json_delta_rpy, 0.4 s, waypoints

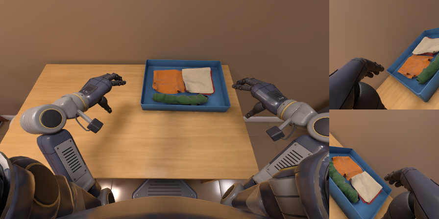R 391 -281 1081, 39 16 -91, 84 34 42, 96, tips 15 -12 123, 21 106 124, 4 106 126, -13 106 121, -28 105 102. L 410 179 1082, 38 -18 -91, -82 39 -42, 96, tips 15 12 123, 21 -105 124, 4 -106 125, -13 -106 122, -28 -105 102. Base. Head 0 60. Camera 99 0 1521, 50 0 -87, 0 -100 0

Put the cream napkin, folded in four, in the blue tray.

{"done": true}
